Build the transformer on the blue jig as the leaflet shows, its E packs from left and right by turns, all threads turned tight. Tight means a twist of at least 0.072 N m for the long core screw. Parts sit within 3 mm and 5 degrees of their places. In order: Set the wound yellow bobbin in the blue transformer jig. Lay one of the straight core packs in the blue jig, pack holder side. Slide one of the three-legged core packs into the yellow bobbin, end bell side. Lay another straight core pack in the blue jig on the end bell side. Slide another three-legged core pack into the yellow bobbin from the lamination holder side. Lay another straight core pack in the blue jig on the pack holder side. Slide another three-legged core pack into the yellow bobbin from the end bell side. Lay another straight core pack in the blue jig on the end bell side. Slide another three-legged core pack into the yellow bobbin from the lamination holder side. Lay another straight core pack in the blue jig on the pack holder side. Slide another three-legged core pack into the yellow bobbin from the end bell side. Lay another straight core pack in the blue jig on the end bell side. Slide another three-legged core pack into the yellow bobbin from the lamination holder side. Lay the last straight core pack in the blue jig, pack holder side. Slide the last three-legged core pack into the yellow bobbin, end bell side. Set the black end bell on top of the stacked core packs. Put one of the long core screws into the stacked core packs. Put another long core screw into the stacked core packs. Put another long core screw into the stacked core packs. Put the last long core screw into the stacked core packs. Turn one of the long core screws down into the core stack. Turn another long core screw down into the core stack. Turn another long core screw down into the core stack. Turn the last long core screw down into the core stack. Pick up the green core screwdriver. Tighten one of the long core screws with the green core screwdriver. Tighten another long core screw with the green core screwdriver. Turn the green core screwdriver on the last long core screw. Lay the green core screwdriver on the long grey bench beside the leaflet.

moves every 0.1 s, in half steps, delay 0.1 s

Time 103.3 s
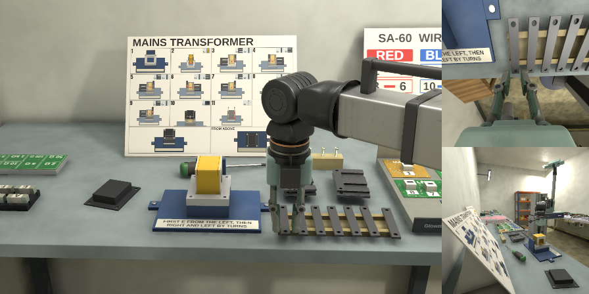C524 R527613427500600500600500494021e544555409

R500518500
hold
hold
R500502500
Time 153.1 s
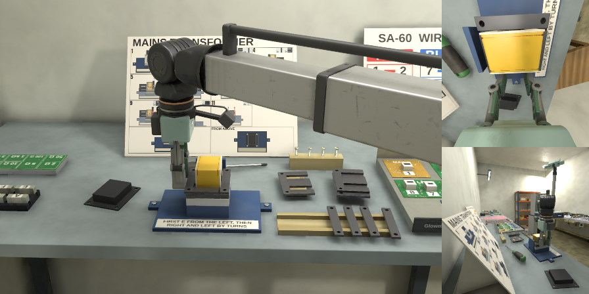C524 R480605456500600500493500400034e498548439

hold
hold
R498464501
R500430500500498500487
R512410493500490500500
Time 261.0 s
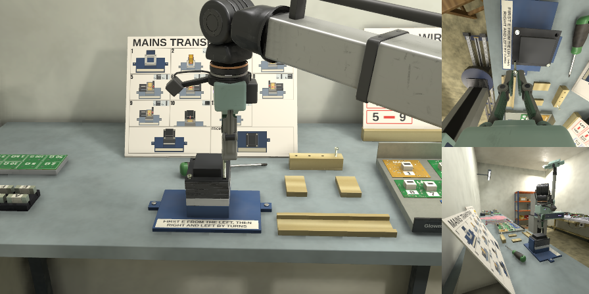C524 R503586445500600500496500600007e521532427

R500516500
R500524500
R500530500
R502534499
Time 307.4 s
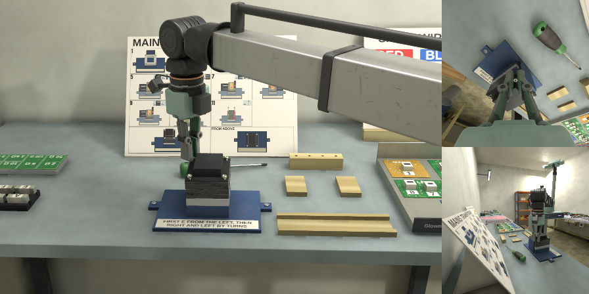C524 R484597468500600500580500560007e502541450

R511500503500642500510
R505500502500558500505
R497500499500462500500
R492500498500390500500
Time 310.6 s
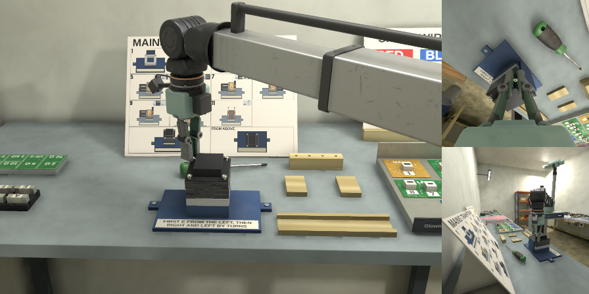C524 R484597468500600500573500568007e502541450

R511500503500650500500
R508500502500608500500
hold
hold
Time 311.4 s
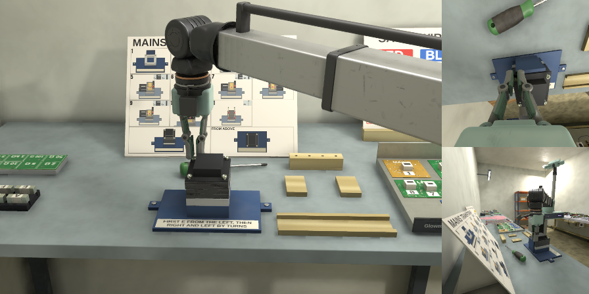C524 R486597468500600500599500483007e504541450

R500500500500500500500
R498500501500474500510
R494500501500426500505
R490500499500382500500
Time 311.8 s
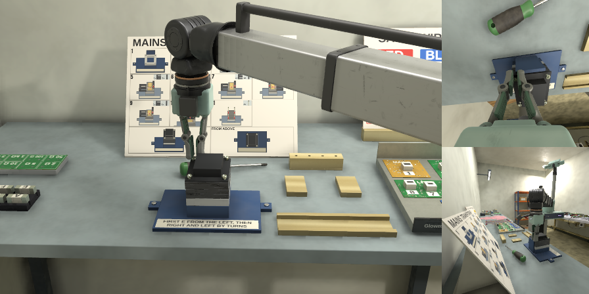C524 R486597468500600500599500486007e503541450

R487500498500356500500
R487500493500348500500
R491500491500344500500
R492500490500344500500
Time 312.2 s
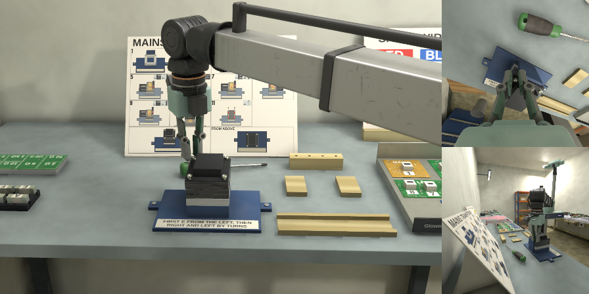C524 R484597468500600500577500564012e501541450

R496500489500342500500
R498500492500396500487
R499500498500490500500
R501500506500578500500
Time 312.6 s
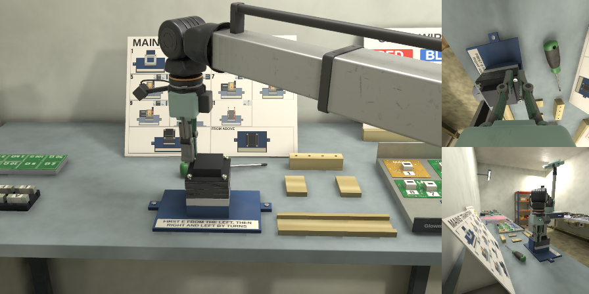C524 R483597466500600500515500599008e501541448

R504500511500630500500
R508500510500650500500
R509500509500656500500
R508500507500630500500
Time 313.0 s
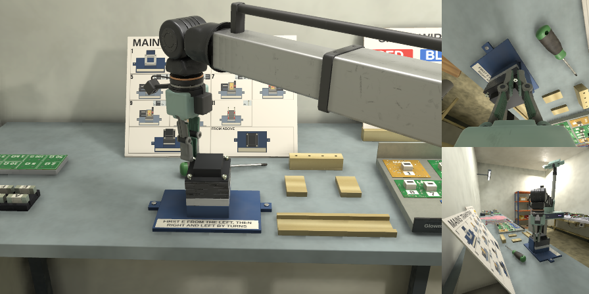C524 R484597468500600500573500568007e502541450

R506500503500584500500
hold
hold
hold
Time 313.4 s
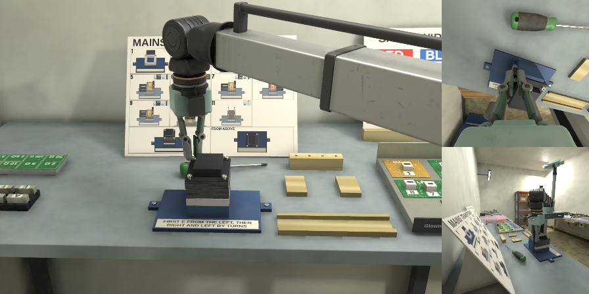C524 R485597468500600500596500528007e503541450

hold
R500500500500500500510
R500500500500500500505
hold
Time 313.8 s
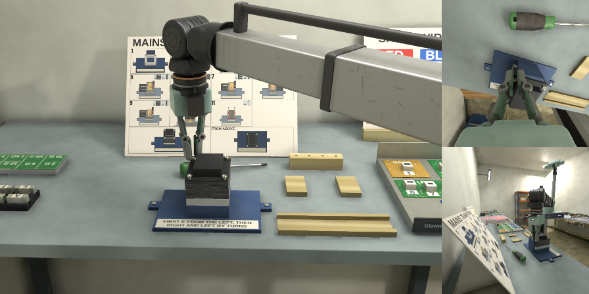C524 R485597468500600500596500527007e503541450

hold
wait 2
R500498500
R500494500
R500486500
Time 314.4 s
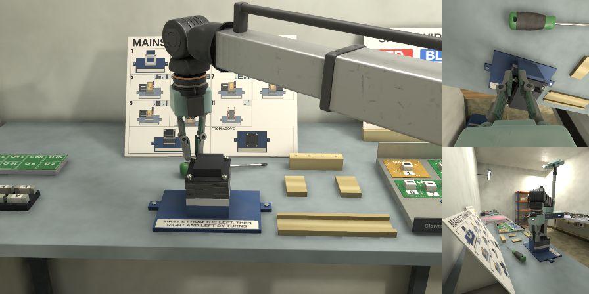C524 R485597468500600500596500527012e503541450

R500474500
R500466500500498500500
R505464493500488500500
R514470483499472498500
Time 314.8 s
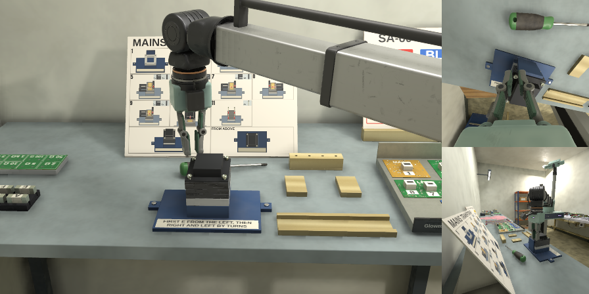C524 R485594468500600500596500527012e503538450

R526482468499448498500
R535490456500426500500
R541496446500412500500
R543498442500406500500
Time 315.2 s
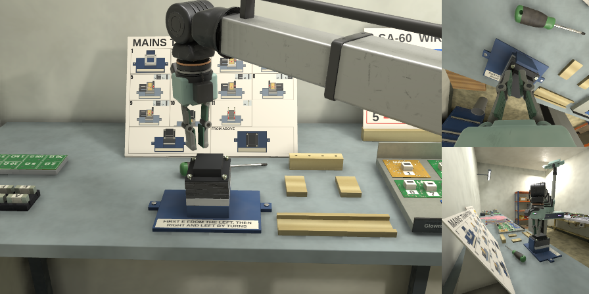C524 R489590463500600500583500556012e508535444

R545500441500404500500
R545500441500402500500
R545500441500402500500
R543502445500406500500
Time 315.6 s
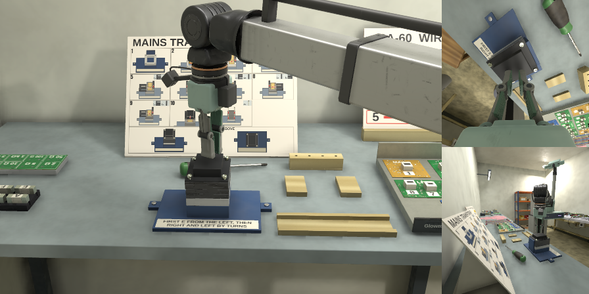C524 R497590453500600500542500591012e515535434

R536508453500422500500
R526514465500440500500
R515526478499464498500
R506534490
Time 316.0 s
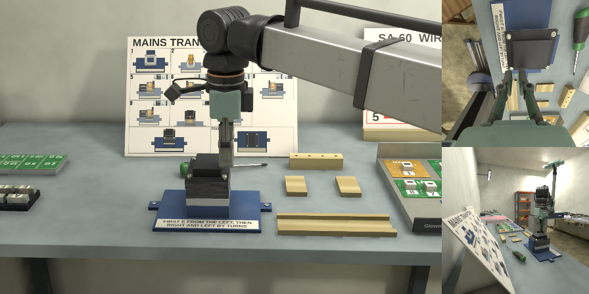C524 R502591446500600500503500600012e520536428

R501534497
R500528500
R500518500
hold
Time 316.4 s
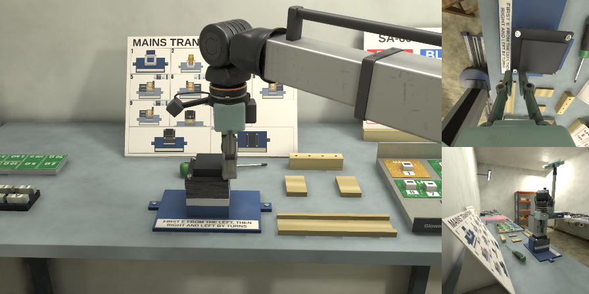C524 R503596445500600500495500600012e520540427

hold
hold
R500500496501550502487
R500500491501598502500
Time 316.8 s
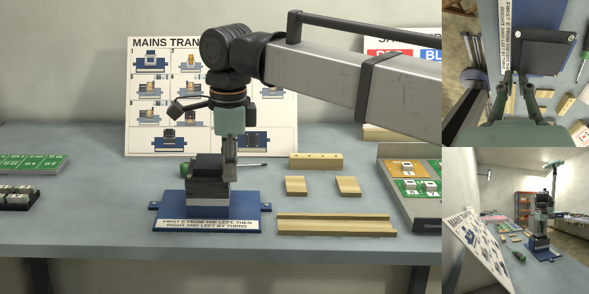C524 R503597445500600500497500600012e520541427

R498500488500636500500
R494498489500650500500
R492498490500656500500
R489498492500658500500
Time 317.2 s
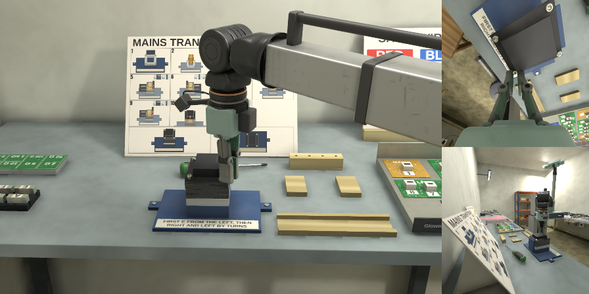C524 R503597444500600500556500583007e520541426

R488498495500658500500
R489498497500640500510
R496498500500558500505
R503498501500462500500
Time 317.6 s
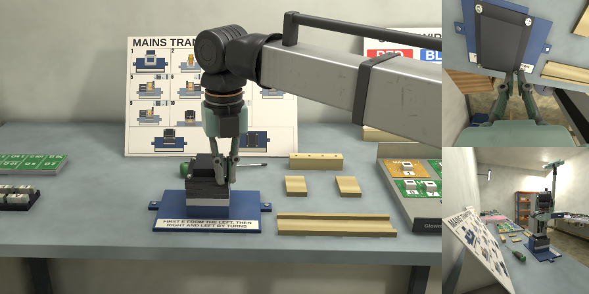C524 R501597443501600500599499510007e518541425

R510498501500390500500
R512500505498358501500
R511500508498348501500
R509500509500344500500
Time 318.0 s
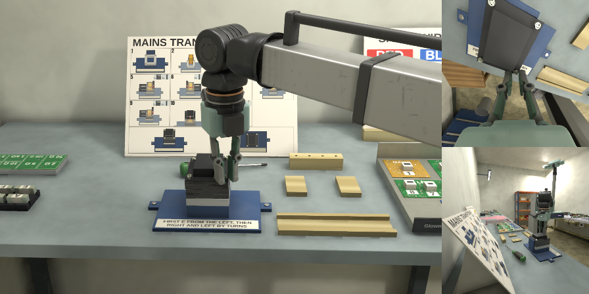C524 R502597443500600500589500546013e519541425

R506500511500342500500
R503500510500358500487
R500500504500442500500
R500502496500538500500
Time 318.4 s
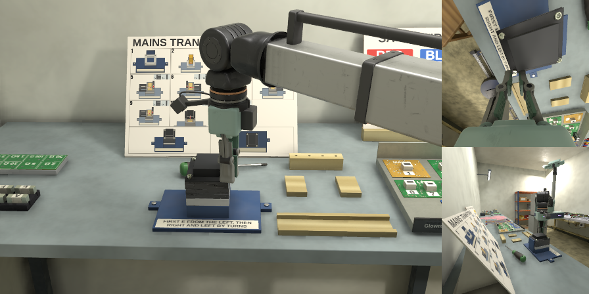C524 R503597445500600500522500597013e520541427

R498500492500610500500
R494500489500642500500
R492500490500652500500
R491500491500656500500
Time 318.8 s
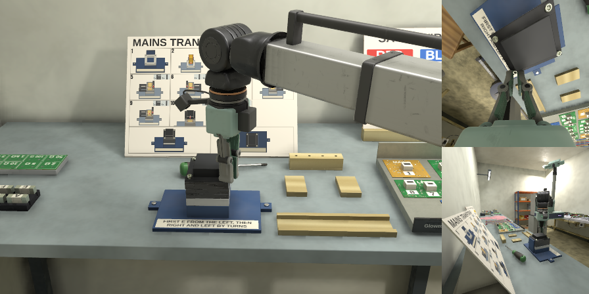C524 R502597444500600500565500576007e520541426

R488500495500658500500
R489500497500642500510
R495500498500558500505
R503500501500462500500
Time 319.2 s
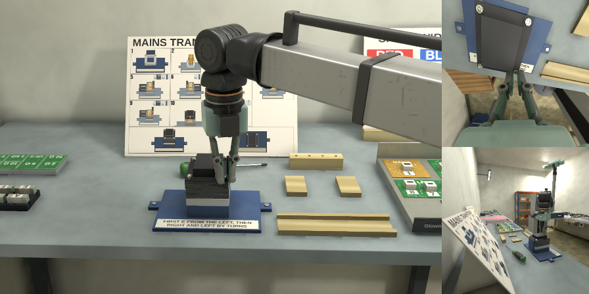C524 R501597443500600500600500503007e518541425

R508500502500390500500
R514500504500358500500
R511500508498348501500
R509500509500344500500
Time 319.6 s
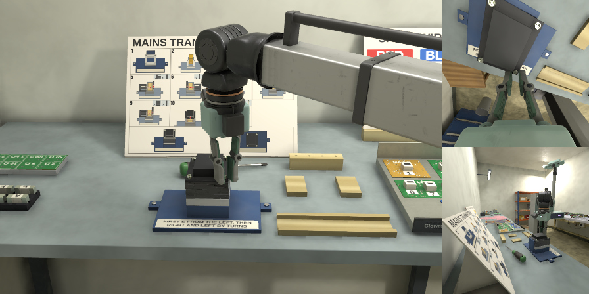C524 R502597443500600500584500555012e520541425

R506500511500342500500
R504500511500358500487
R500500504500442500500
R498500496500538500500
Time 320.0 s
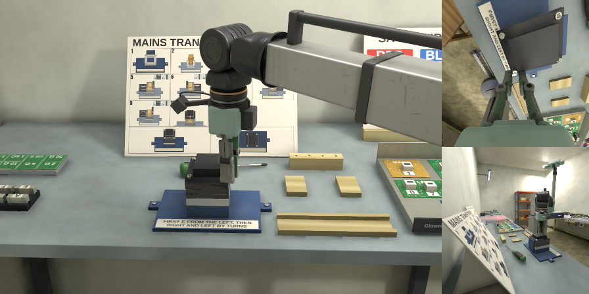C524 R503597445500600500515500599009e521541427

R498500492500610500500
R494500489500642500500
R492500490500652500500
R489500492500656500500
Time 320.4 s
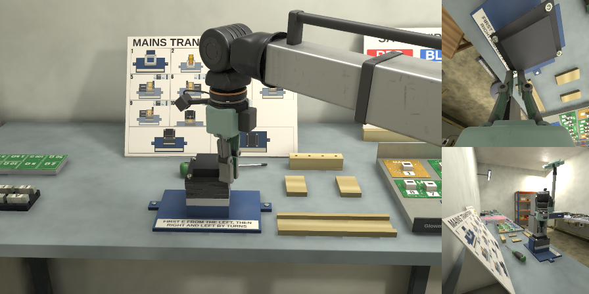C524 R502597443500600500565500576007e520541426

R488500495500658500500
R487500498500650500500
R491500500500608500500
R496500500
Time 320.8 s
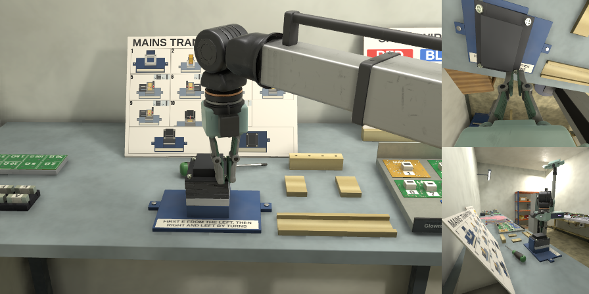C524 R501597443501600500600499500007e518541425

hold
hold
R500500500501502502500
hold
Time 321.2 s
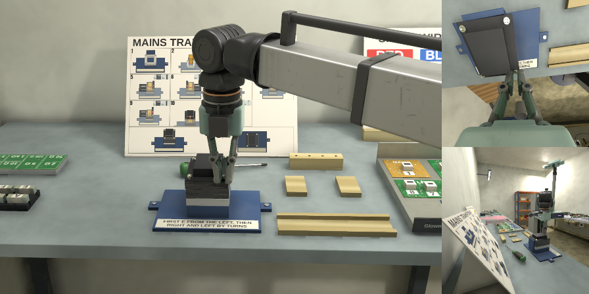C524 R500597443500600500599500484007e518541425

hold
hold
R504500500500450500510
R507500501500402500505
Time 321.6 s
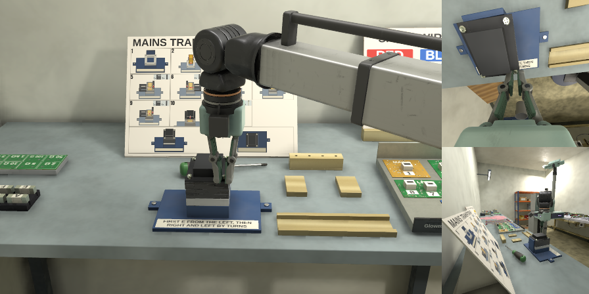C524 R500597443500600500599500484007e518541425

R511500503500362500500
R512502505500350500500
R511500508500344500500
R509500509500344500500
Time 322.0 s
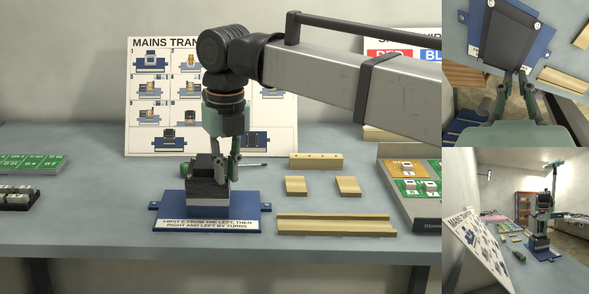C524 R502597443500600500589500545012e520541425

R506500511500342500500
R503500510502360499487
R502500504502442499500
R501500497502538499500
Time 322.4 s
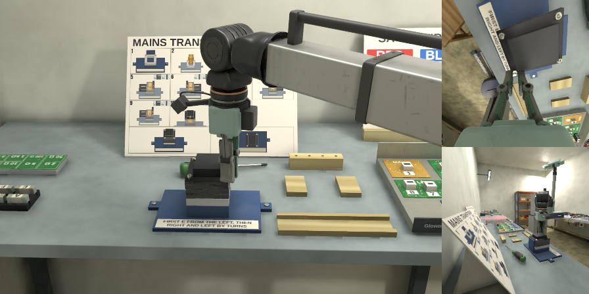C524 R503597445500600500515500599008e521541427

R498500492500610500500
R494500489500642500500
R492500490500652500500
R489500492500656500500
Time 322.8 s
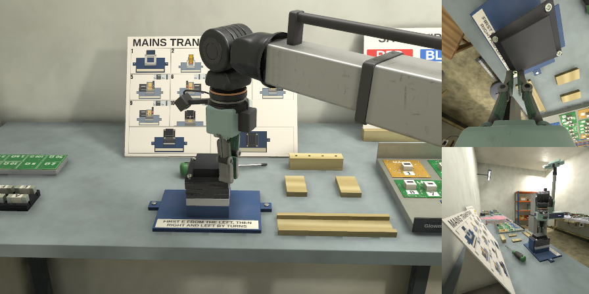C524 R502597444500600501565500576007e520541425

R488500495498656501500
R489500497498642501510
R496500500498558501505
R503500501500462500500
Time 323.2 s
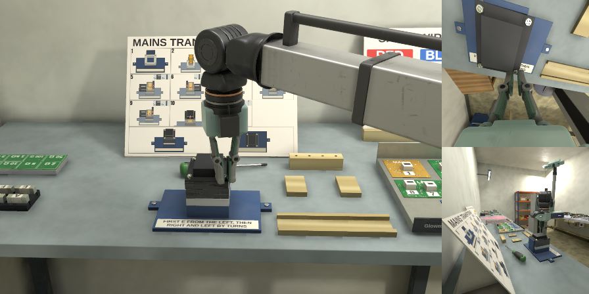C524 R501597443500600500599500510007e519541425

R510502501500390500500
R512500505500358500500
R511500508500348500500
R509500509500344500500
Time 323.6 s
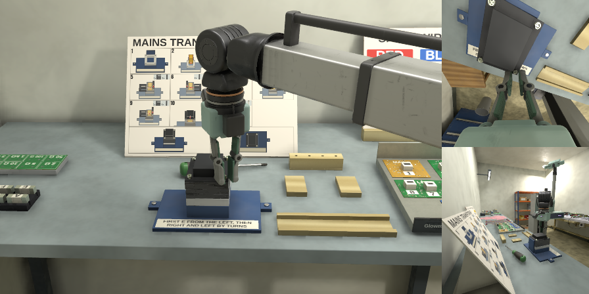C524 R502597443500600500584500555012e520541426

R506500511500342500500
R503500510500358500487
R500500504500442500500
R498500496500538500500
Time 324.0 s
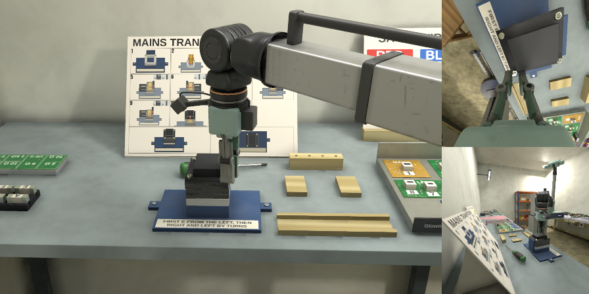C524 R503597445500600500522500597012e521541427

R498500492500610500500
R494500489500642500500
R492500490500652500500
R489500492500656500500
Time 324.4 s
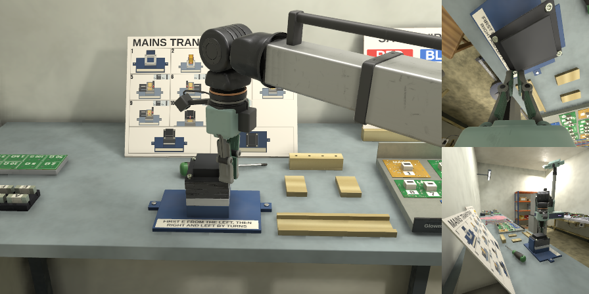C524 R503597444500600500556500583007e520541426

R488500495500658500500
R489500497500642500510
R496500500500558500505
R503498501500462500500
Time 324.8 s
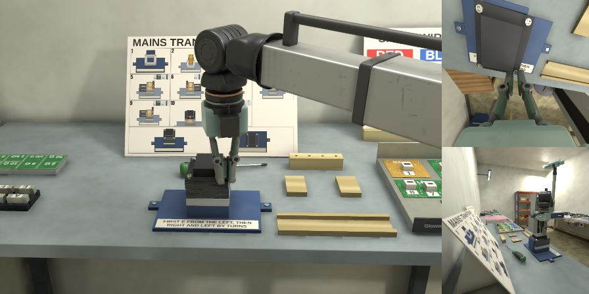C524 R501597443500600500600500510007e519541425

R510498501500390500500
R512500505500358500500
R511500508500348500500
R509500509500344500500
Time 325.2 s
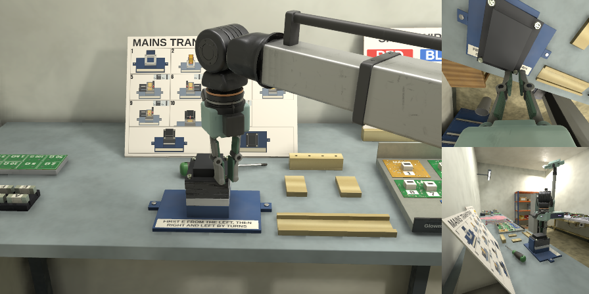C524 R502597443500600500589500546012e519541425

R506500511500342500500
R503500510500358500487
R500500504500442500500
R498500496500538500500
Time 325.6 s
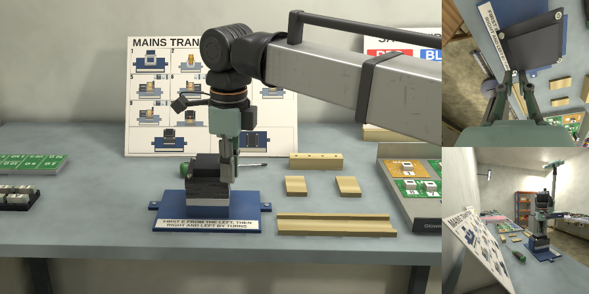C524 R503597445500600500522500597012e521541427

R497500490500610500500
R494500489500642500500
R492500490500652500500
R489500492500656500500
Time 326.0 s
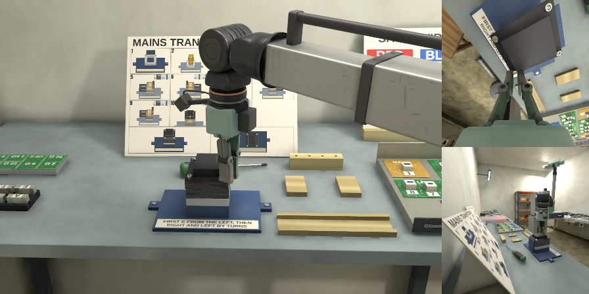C524 R502597444500600500565500576007e520541425

R488500495500658500500
R487500498500650500500
R490500499501608502500
hold
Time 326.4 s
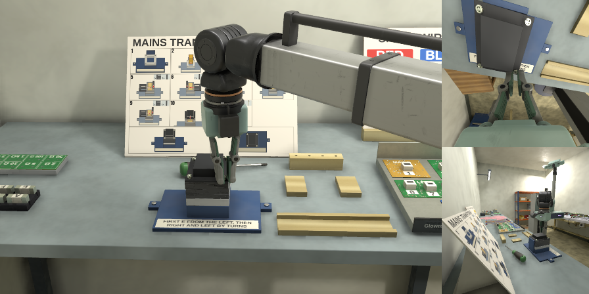C524 R501597443501600500600499500007e518541425

hold
hold
R500500500498502501500
hold
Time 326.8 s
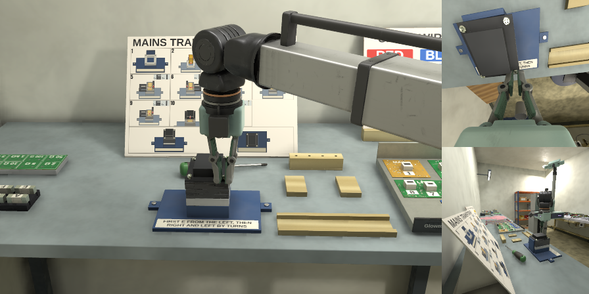C524 R500597443500600501599500483007e518541425

hold
hold
R504500500500450500510
R507500501500400500505
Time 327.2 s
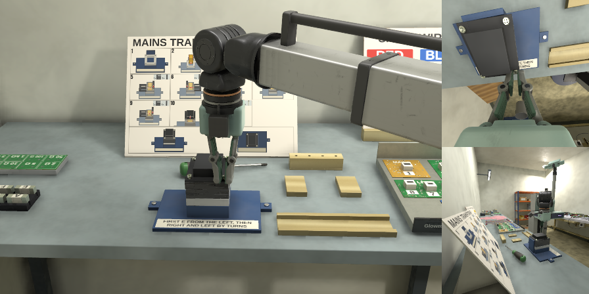C524 R500597443500600500599500483007e518541425

R510500501500362500500
R512500505500350500500
R511500508500346500500
R509500509500344500500
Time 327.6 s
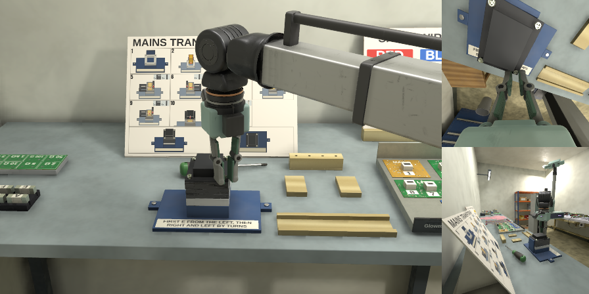C524 R502597443500600500589500546012e519541425

R506500511500342500500
R504500511500358500487
R502500504500442500500
R501500497500538500500
